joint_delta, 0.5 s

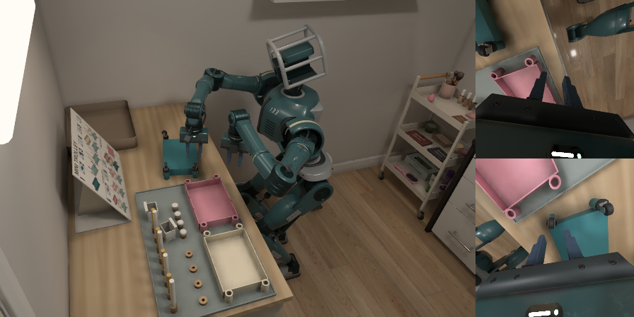R joints 106 -7 -94 65 -74 91 -9, 458 105 113, 1 0 -100, 99 -17 1, 36. L joints 103 58 -78 133 -70 101 -38, 309 196 130, 2 -1 -100, -90 43 -2, 31. Torso joints 251. Base. Camera 592 1320 1049, -20 -76 -61, -98 21 7

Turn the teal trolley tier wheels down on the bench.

R490481495494494490498500 L500510504510510501502500 B500500500
